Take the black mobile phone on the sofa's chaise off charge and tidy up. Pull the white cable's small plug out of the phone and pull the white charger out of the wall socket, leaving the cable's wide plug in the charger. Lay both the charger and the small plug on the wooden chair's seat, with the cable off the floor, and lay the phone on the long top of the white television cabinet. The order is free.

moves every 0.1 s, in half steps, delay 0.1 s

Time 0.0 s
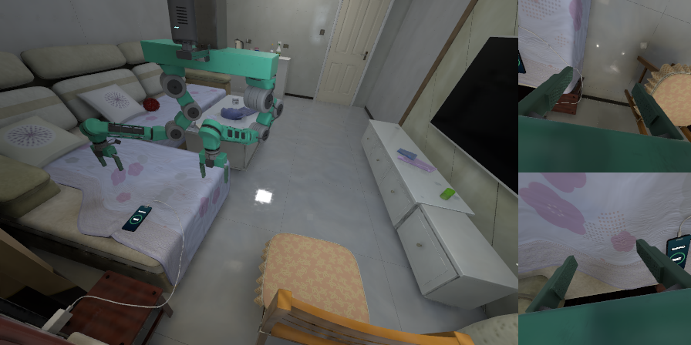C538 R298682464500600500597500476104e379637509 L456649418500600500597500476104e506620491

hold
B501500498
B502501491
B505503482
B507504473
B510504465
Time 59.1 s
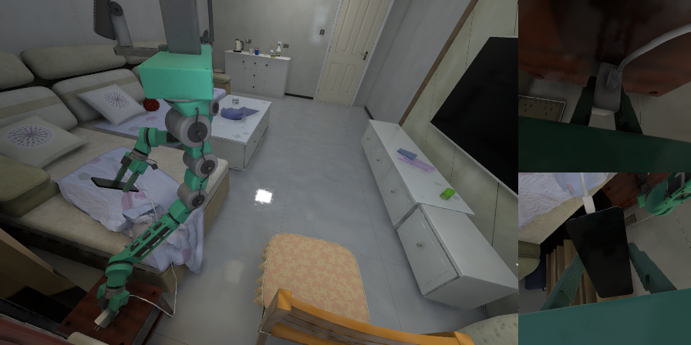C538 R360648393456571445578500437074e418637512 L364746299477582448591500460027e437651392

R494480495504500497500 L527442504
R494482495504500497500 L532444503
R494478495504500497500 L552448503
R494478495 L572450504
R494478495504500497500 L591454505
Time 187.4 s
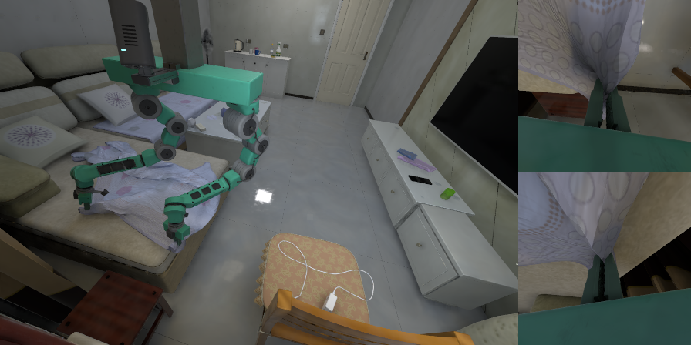C538 R280719411474595483553500415004e375649473 L418718367492598484591501458008e489652444

R515500443500490500500 L534498463499486497500
R508500466 L520500478499490497500
hold
R502500496498498499500
hold
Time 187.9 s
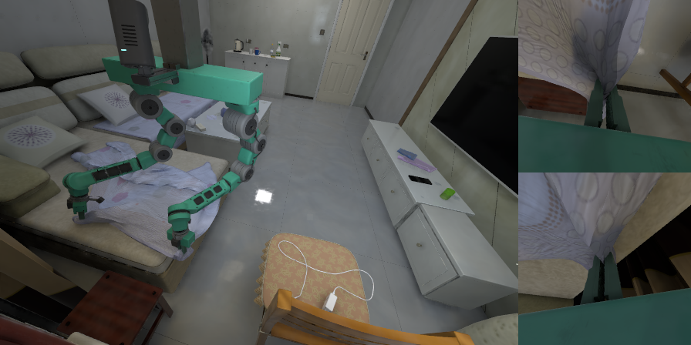C538 R283719398475595482559500419004e371649470 L426718359494598484594500467008e488652443

hold
hold
hold
L500498496
hold
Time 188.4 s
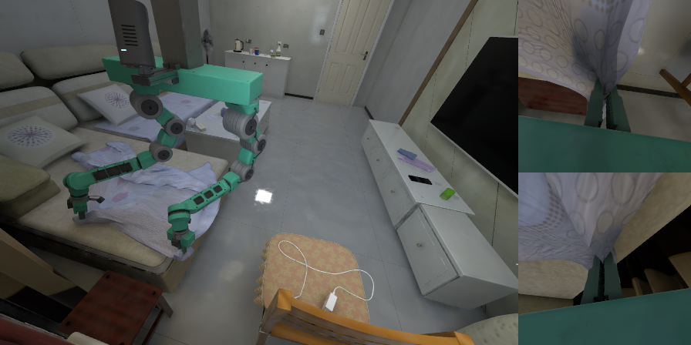C538 R283719399475595481559499419004e371649470 L425718359494598483594500467008e488652443

hold
hold
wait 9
L503498495500496500500
R501500494 L508500488500494500500
R502502487 L515504478500494500500
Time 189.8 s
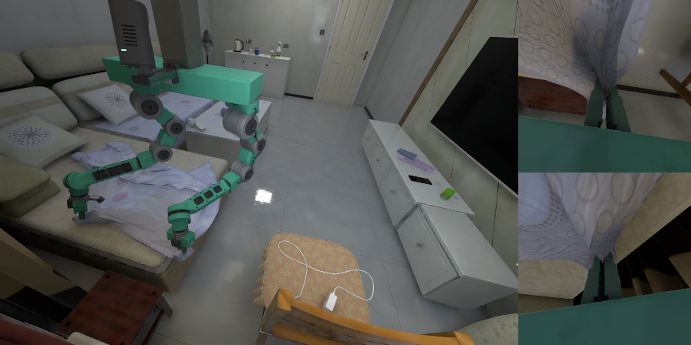C538 R283719399475595481559499419004e371649470 L426718358494598483595500468008e488652443

R504504479 L525508468500492500500
R504506473 L531510460498488499500
R504506469 L526520461498488499500
R503508470 L515532470498490499500
R503510477 L502542483
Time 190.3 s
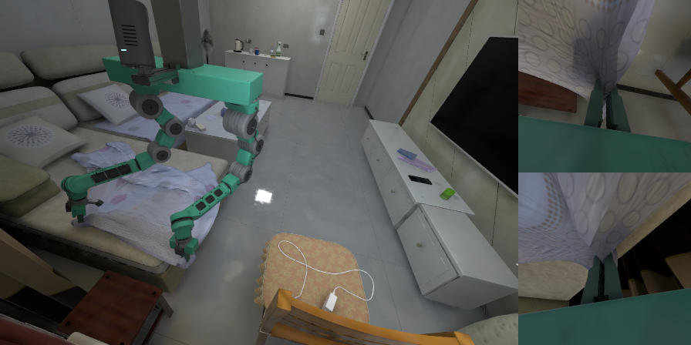C538 R284721394476595481559499419004e369650469 L431721350495598483597500474008e486653441

R501514485 L489546495
R500514491 L486540502
R503516495 L487530500500498500500
R504512496 L494516499
hold
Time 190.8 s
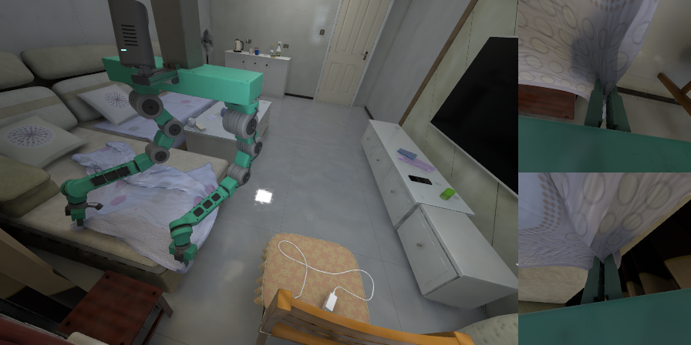C538 R284724391475595481559499419004e368650467 L429731350496598483597500476008e484655438

hold
L501500498
hold
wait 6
R501502498502500501540 L501500498500500500540
R501502498502500501540 L501500498500500500540
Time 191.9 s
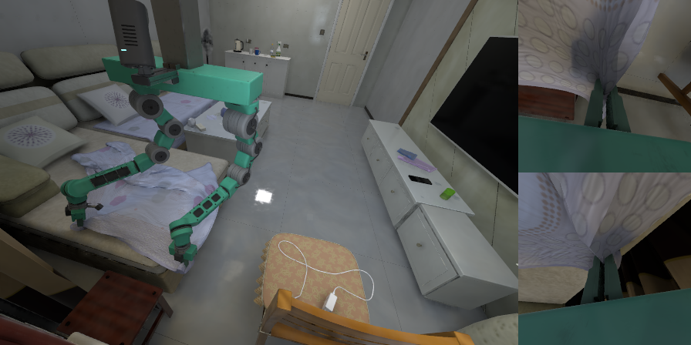C538 R284724391475595481559500419004e368650467 L429731350496598483597500475008e484655438

R502500496500500500540 L501500498500498500540
R502500496498500499540 L501498498500498500537
R501500498500498500540
R500500500500498500539
hold
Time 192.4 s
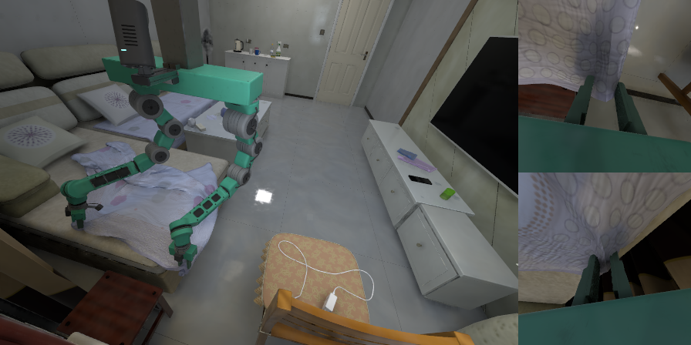C538 R284724391475595482559500419023e368650467 L429731350495598483597500476039e484655438

hold
hold
hold
R500496500 L500498500
R502484501 L502492501
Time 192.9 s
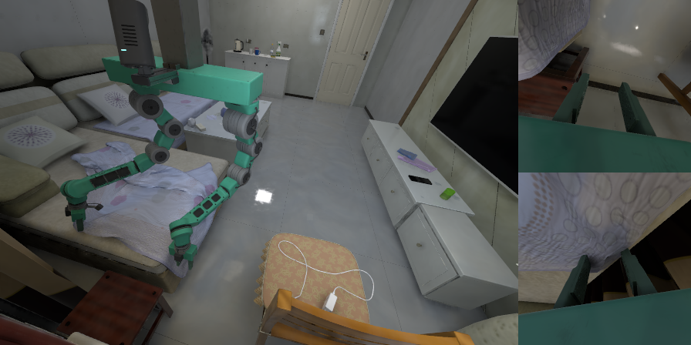C538 R284724391475595482559500419050e368650467 L429731350496598483597500476050e484655438

R504468504 L503484504
R507450508 L506472505
R508440511 L507462508
R505432512500502500500 L509454509
R501436521500504500500 L506454510
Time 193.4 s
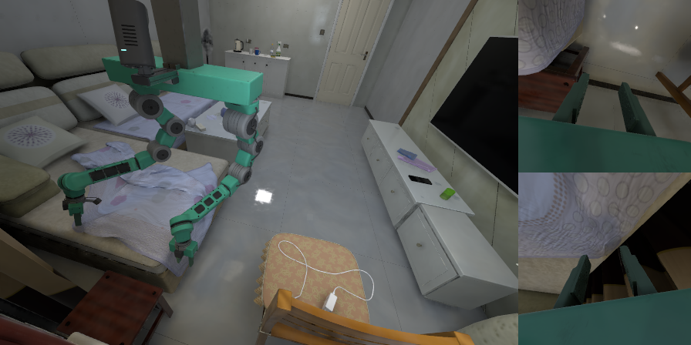C538 R286713392475595481559500419050e370649469 L430725351495598483597500476050e485654440

R491438536499506502500 L506454510
R479448556498512504500 L505452513
R464462581500518504500 L502452514501502498500
R456472597500520504500 L498454517501504498500
R452478601499522506500 L490450520500508500500
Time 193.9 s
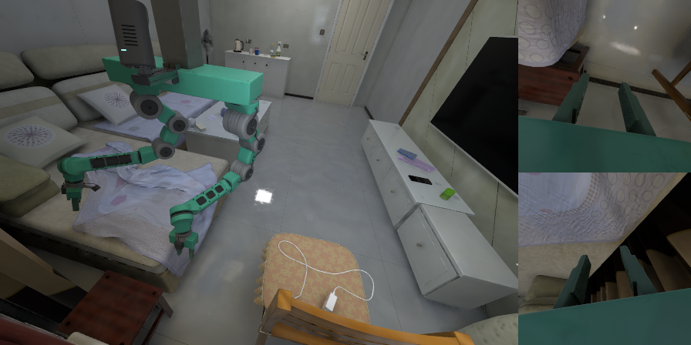C538 R281700406471594483551500414050e374646473 L431712354496598483597500475050e487651443

R449476602498522508500 L485444526500510500500
R452478601499522506500 L477442533502514501500
R451478603499522506500 L472440538500516500500
R451478603499522506500 L467440539500518500500e506492501
R452476601499522506500 L467440539500518500500e504494497
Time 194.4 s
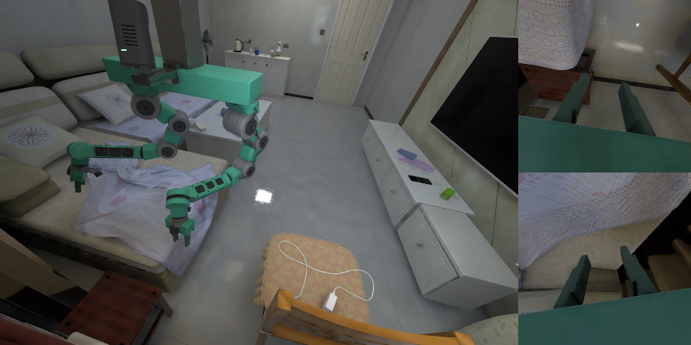C538 R268694433463592488533501406050e380645474 L426697362494598483593500464050e489649445

R452478601499522506500 L468440538503518499500
R451476603498524508500 L468440538503516499500
R452478601499522506500 L469442536500516500500
R453478599499522506500 L471446535500516500500
R456480594499520506500 L476454530502514501500
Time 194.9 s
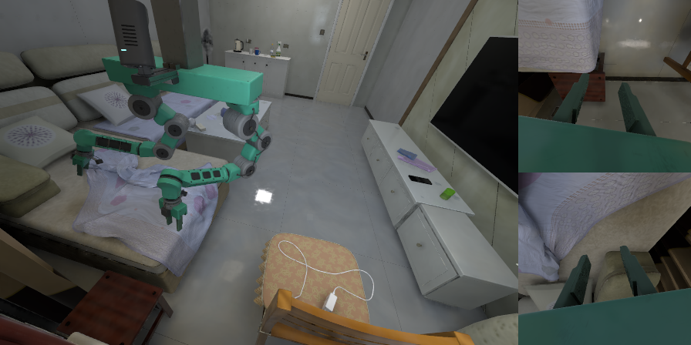C538 R256688459457590494514500401050e378645471 L418682372491598484587500450050e490646444

R463482580499518506500 L481466524502510501500
R474486556500512504500 L488478516500506500500
R487492531499508502500 L493488510500504500500
R496498513500504500500 L498494504
hold
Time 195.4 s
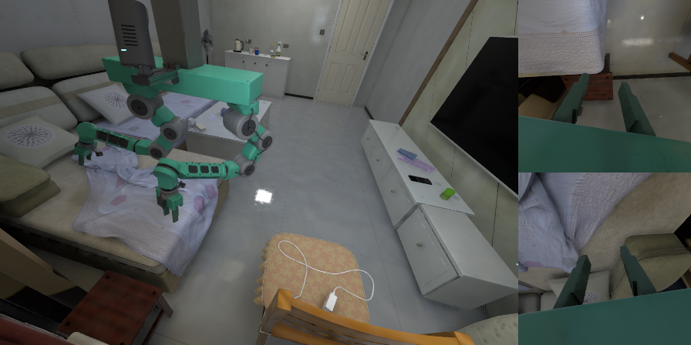C538 R249684475453588498502499400050e372645470 L414675377490598485583500444050e490644443

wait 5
L499500502
hold
hold
hold
R493506505502504501500
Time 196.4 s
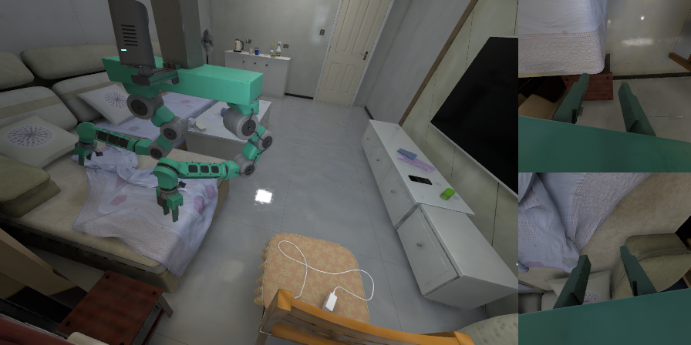C538 R249684475453588499502500400050e372645470 L414675377490598485583500444050e490644443

R482516513501512503500
R467532526500522504500
R453546537502530505500
R441556547501536507500
R439560550503540508500
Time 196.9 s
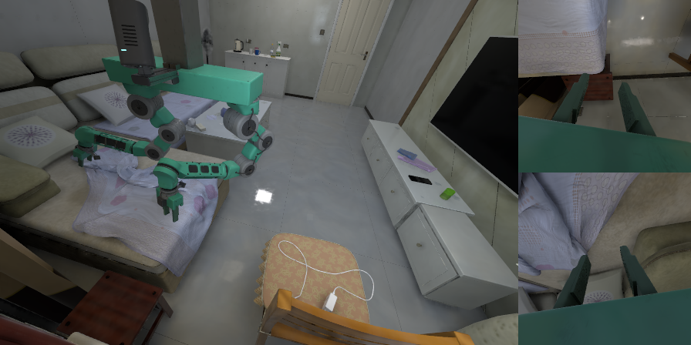C538 R242692481451587508485501401050e368646470 L414675377490598485583500444050e490644443

R438560552503542508500
R442560549503540508500
R447556543503534508500
R455552536502528505500
R467546526501518503500
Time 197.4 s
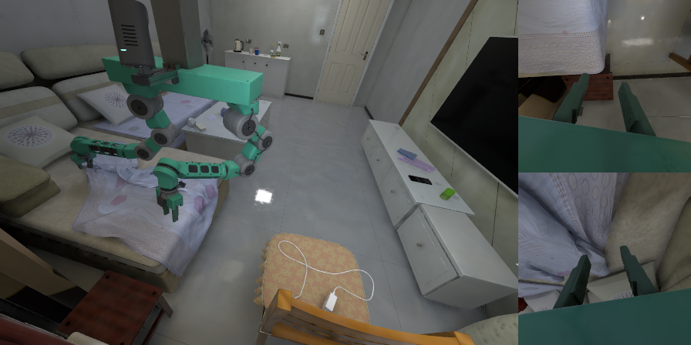C538 R227707493452584525454500411050e353648471 L414675377490598486583500444050e490644443

R477540520501510503500
R482540513501506503500
R485542513
R484540510
R484538510
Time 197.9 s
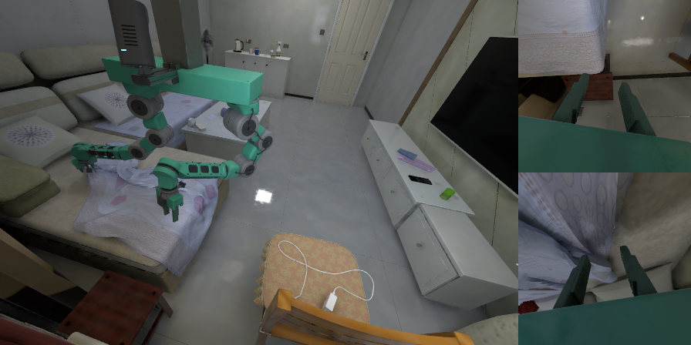C538 R221718497453583530447500415050e345649472 L414675377490598485583500444050e490644443

R487534509
R490526506
R496516503
hold
hold
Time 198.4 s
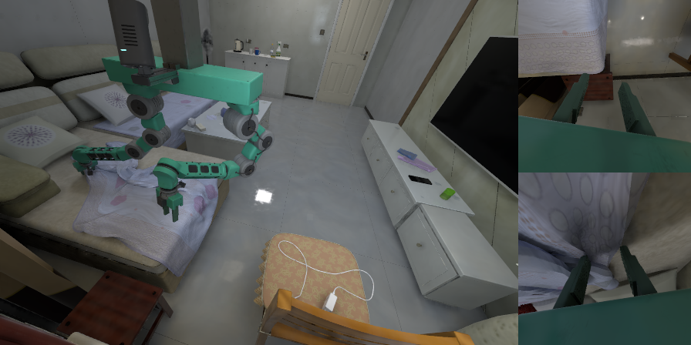C538 R219724499453583530447500415050e340649472 L414675377490598485583500444050e490644443

hold
R501504498500500500460
R501504498500500500460
R500504500500500500460
hold
R501502498498498499460
R501502498498498499460
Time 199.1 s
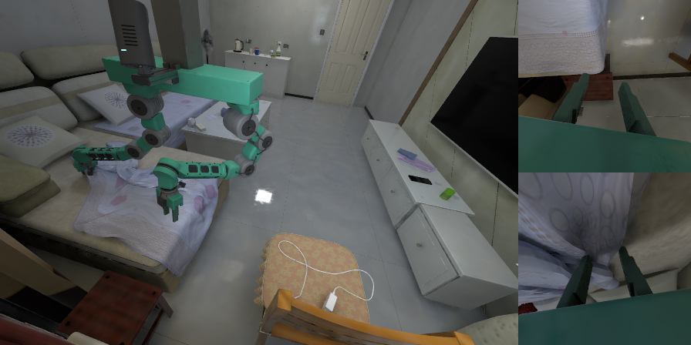C538 R219724499453583530447501415041e340649472 L414675377490598486583500444050e490644443

hold
hold
hold
hold
hold
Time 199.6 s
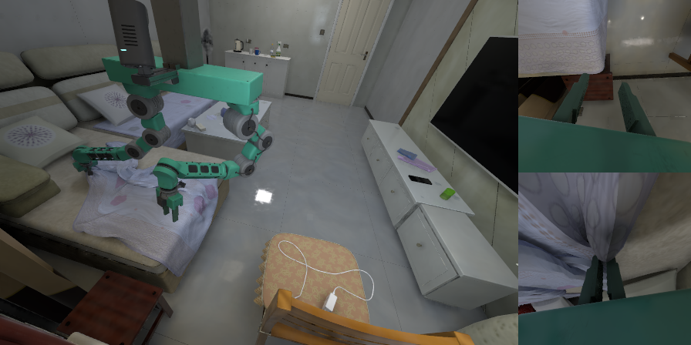C538 R218724499453583529447500415006e340649473 L414675377490598485583500444050e490644443

hold
hold
hold
R502502496500500500500
R498494490
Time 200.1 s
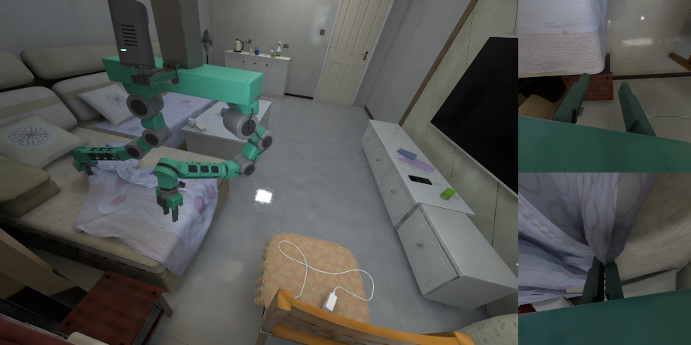C538 R218724499453583529447500415004e340649473 L414675377490598486583500444050e490644443

R495488484
R484482474500496500500
R472480466501490503500
R459486457501480503500
R451494451500474504500
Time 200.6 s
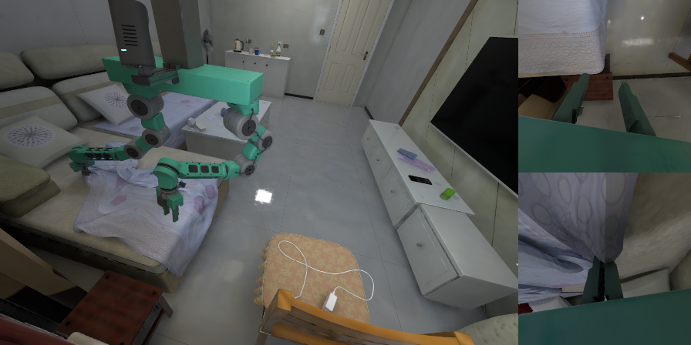C538 R216721494451583528450500414004e339648472 L414675377490598485583500444050e490644443

R447498449502470505500
R447498449502470505500
R447500449502470505500
R449500450502470505500
R459498462500476504500
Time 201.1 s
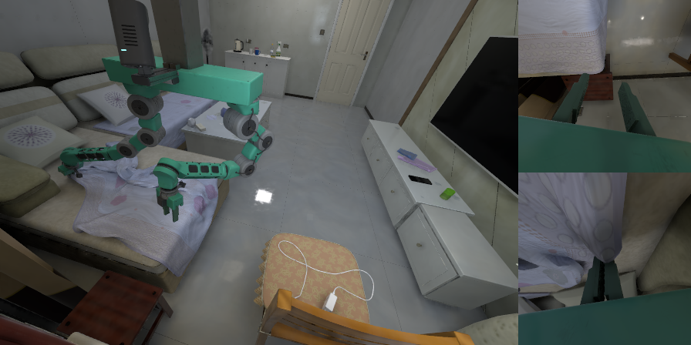C538 R203721482443580517472500404004e330645470 L414675377490598485583500444050e490644443

R471498472500482504500
R487500485
hold
hold
hold
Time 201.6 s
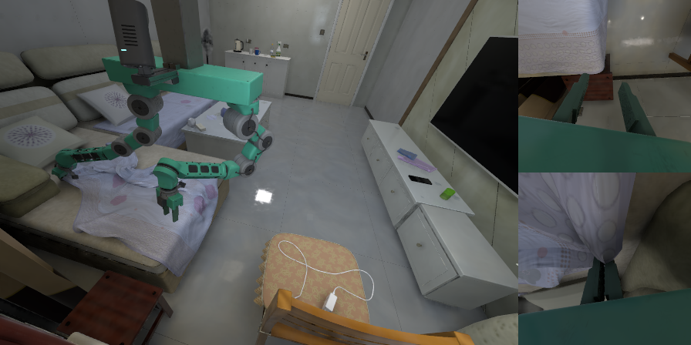C538 R196721476439579510484500401004e326643470 L414675377490598485583500444050e490644443

hold
R498500499500498500500
R498500499
R498500499500500500540
hold
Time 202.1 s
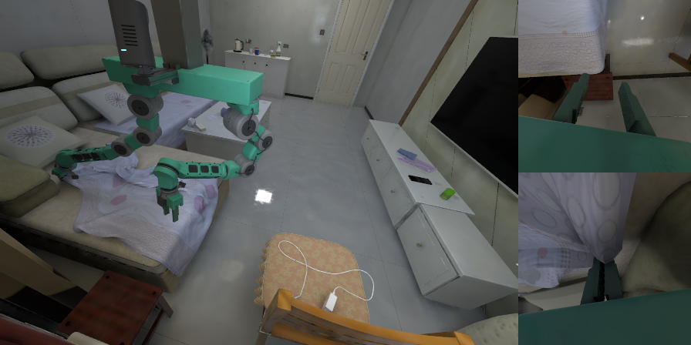C538 R196721476439579510484500401004e325643470 L414675377490598485583500444050e490644443

hold
hold
hold
hold
R502500501
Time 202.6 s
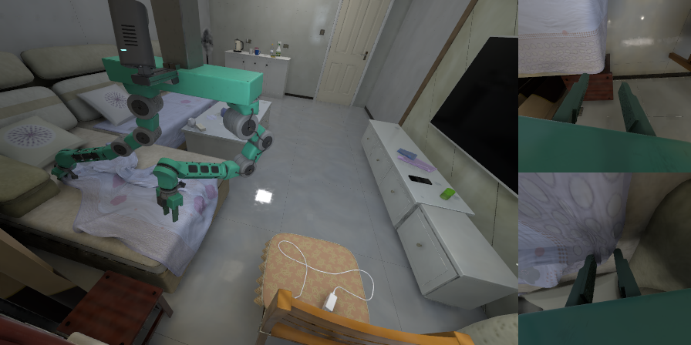C538 R196721475439579510484500401034e325643470 L414675377490598485583500444050e490644443

hold
R502498501
R504490502
R505476503
R512460504
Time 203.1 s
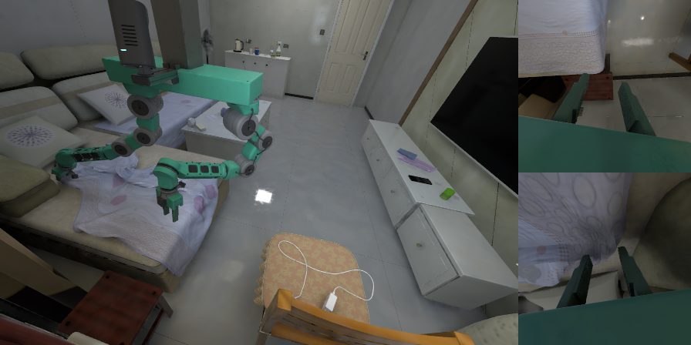C538 R197719476439579510484500401044e326644470 L414675377490598485583500444050e490644443

R516448508
R520444514
R522444522499502497500
R530450539499506497500
R536452554499508497500
